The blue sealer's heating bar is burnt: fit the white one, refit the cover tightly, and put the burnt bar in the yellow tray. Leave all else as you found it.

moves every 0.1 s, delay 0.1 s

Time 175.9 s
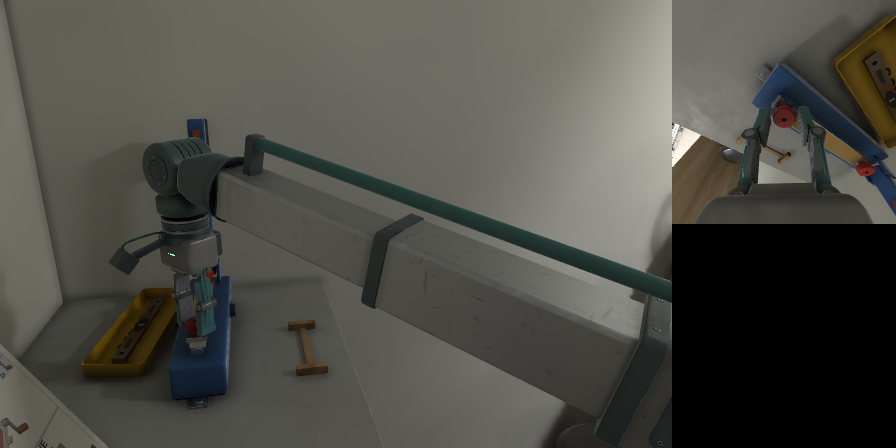C518 R449586409500600500417500555035e469534395

R500500500500434500500
R500500500500435500500
R500500500500443500500
R500500500500457500479
R500500500500484500500
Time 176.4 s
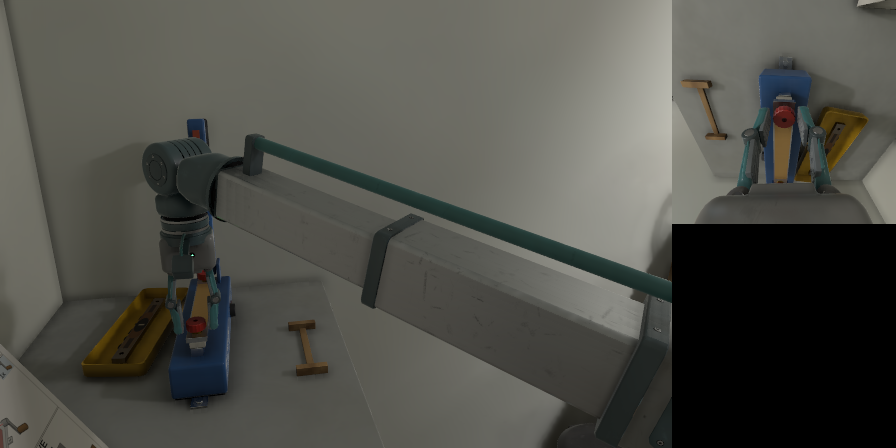C518 R449586409500600500406500467035e469534395

R500500500500511500500
R500500500500537500500
R500500500500554500500
R500500500500563500500
R500500500500565500500
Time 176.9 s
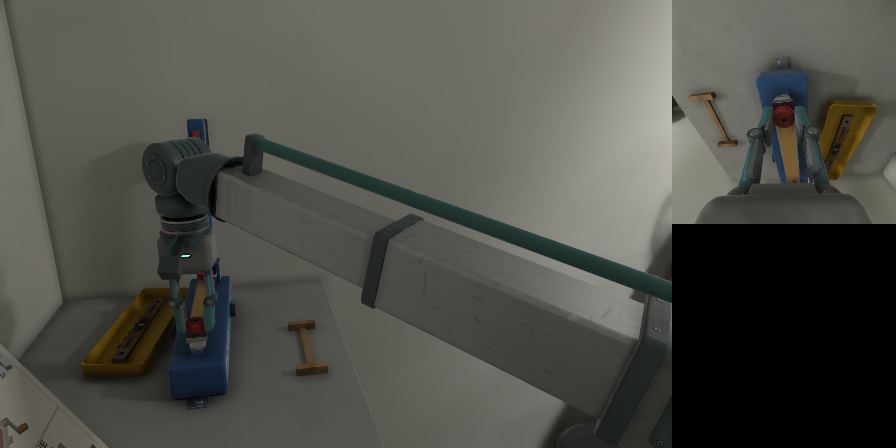C518 R449586409500600500400500499026e469534395

R500500500500566500500
R500500500500566500500
R500500500500566500500
R501500500500566500500
R501500500500566500500
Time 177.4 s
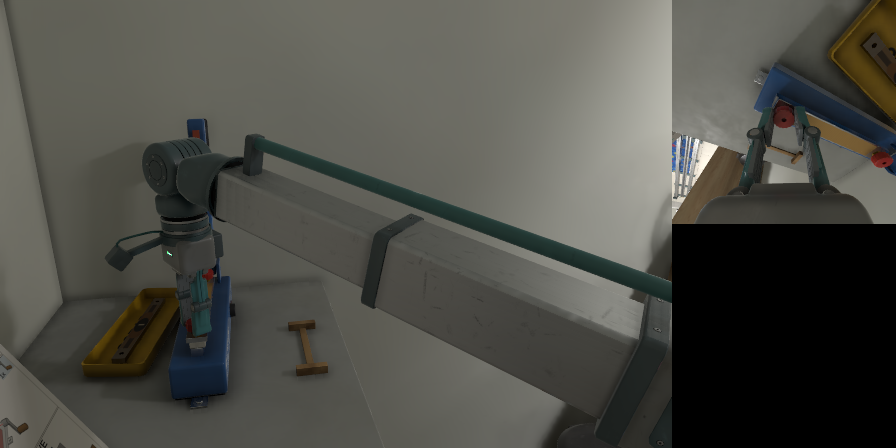C518 R449587409500600500442500582026e469534395

R501500500500567500500
R501500500500567500500
R501500500500566500500
R501500500500566500500
R501500500500566500500
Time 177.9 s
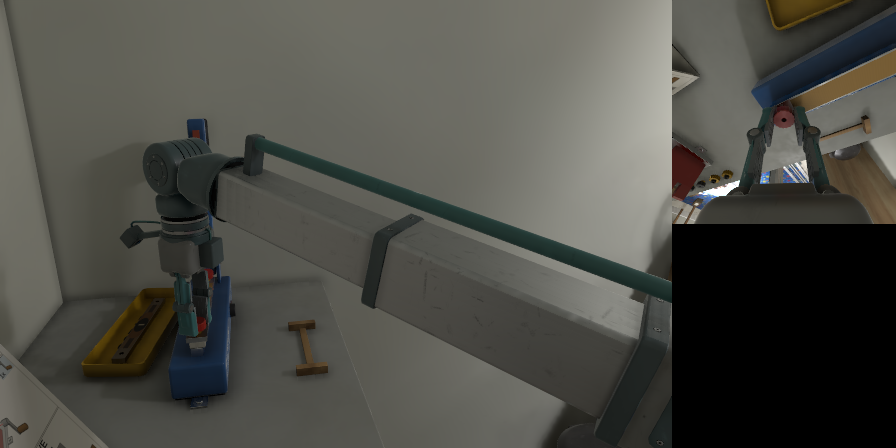C518 R449587409500600500535500594026e469534395

R501500500500566500500
R500500500500566499500
R500500499500566499500
R500500499500567500500
R500500500500567500500
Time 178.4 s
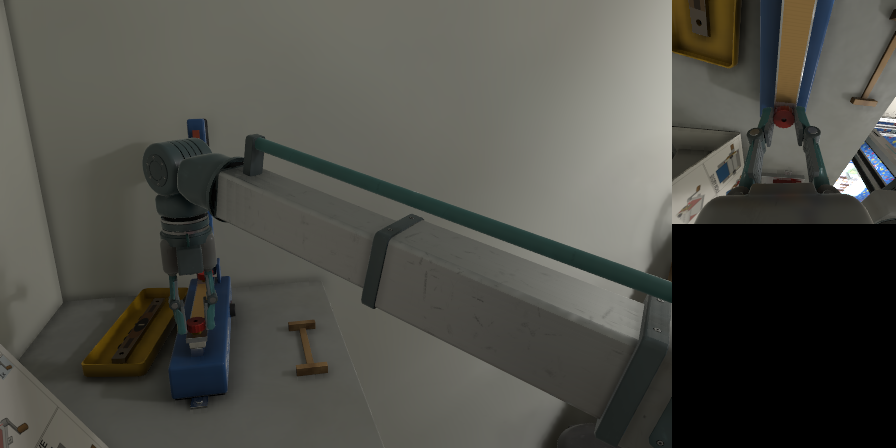C518 R449587409500600500597500524026e469534395

R500500500500566500500
R500500500500566500500
R500500500500566500500
R500500500500566500500
R500500500500566500500
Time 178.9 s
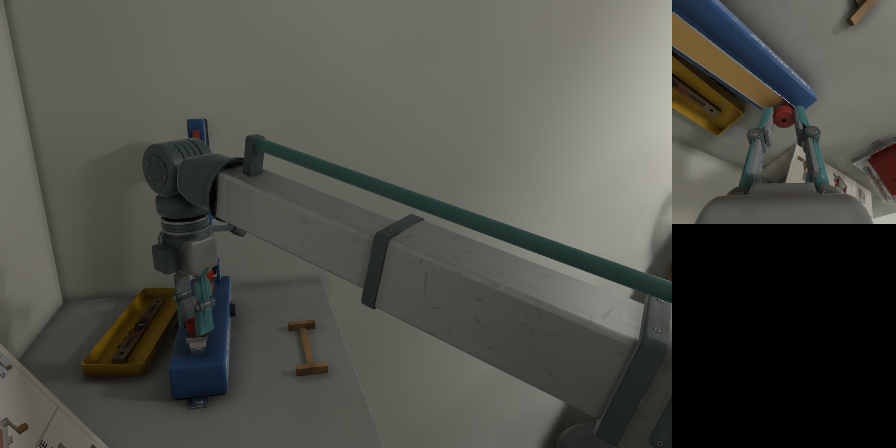C518 R449587409500600500574500433026e469534395

R500500500500566500500
R500500500500565500500
R500500500500557500500
R500500500500546500500
R500500500500528500500
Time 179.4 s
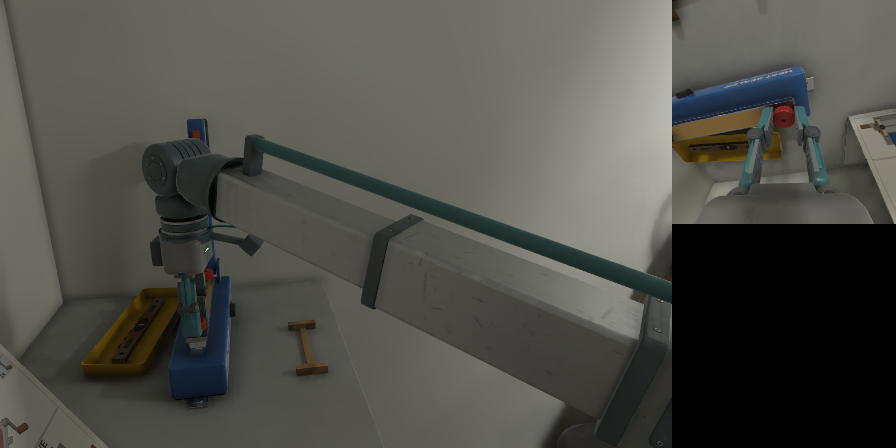C518 R449587409500600500492500400026e469535395

R500500500500514500500
hold
hold
hold
R500500500500488500510
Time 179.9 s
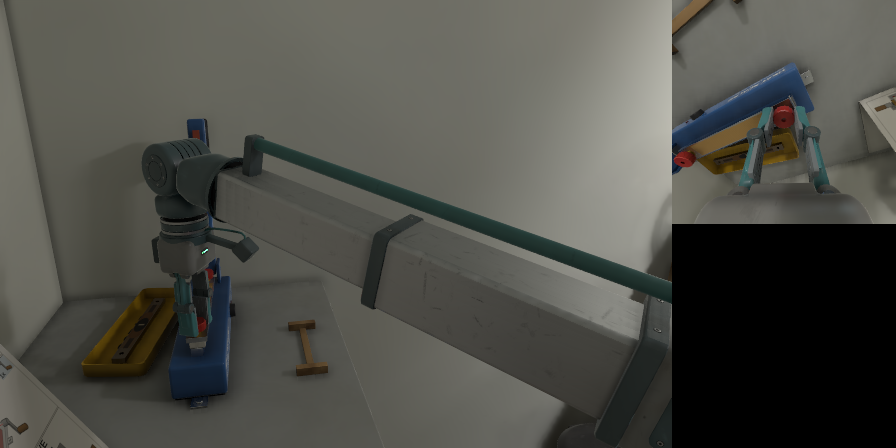C518 R449587409500600500474500403026e469535395

R500500500500474500509
R500500500500457500500
R500500500500445500500
R500500500500438500500
R500500500500435500500
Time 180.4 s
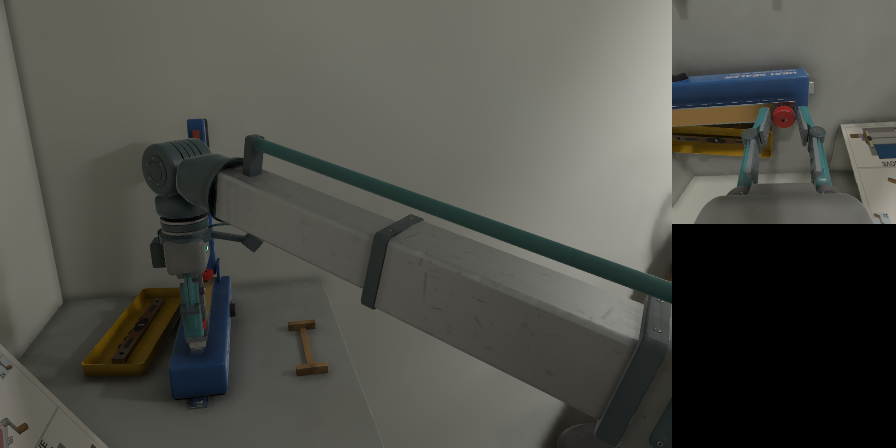C518 R449587409500600500524500403035e469535395

R500500500500434500500
R500500500500434500500
R500500500500434500500
R500500500500434500500
R500500500500434500500
